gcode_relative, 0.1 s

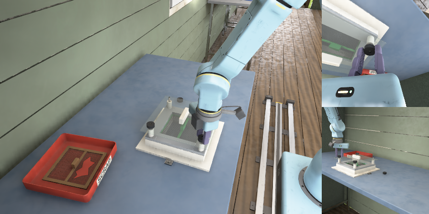R 416 19 99, -1 0 -100, -68 73 0, 25. Base. Camera 337 546 585, 31 -75 -58, -92 -38 0

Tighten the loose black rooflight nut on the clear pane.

G91 G1 X2.5 Y1.1 Z0.0 A-0.1 B0.1 C-12.6 S0.2
